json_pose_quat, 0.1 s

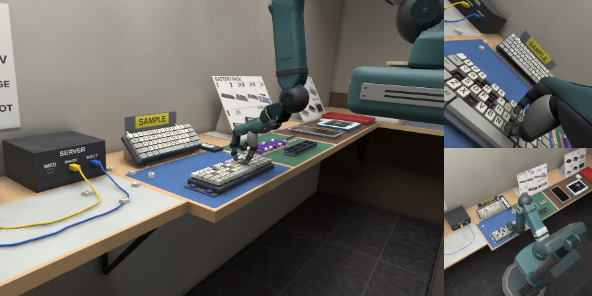R 463 -1 873, 13 -3 -99, 99 -1 13, 10, tips 15 30 124, 15 65 125, 7 44 74. Camera -23 775 1138, 56 -79 -25, -80 -59 6
{"arm": {"position": [0.463, -0.001, 0.873], "rotation": [0.057, 0.708, 0.702, 0.038], "gripper": 0.010, "thumb": [0.015, 0.030, 0.124], "index": [0.015, 0.065, 0.125], "middle": [0.007, 0.044, 0.074]}}

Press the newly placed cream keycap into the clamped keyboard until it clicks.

{"arm": {"position": [0.463, -0.002, 0.883], "rotation": [0.060, 0.708, 0.703, 0.040], "gripper": 0.012, "thumb": [0.014, 0.028, 0.125]}}
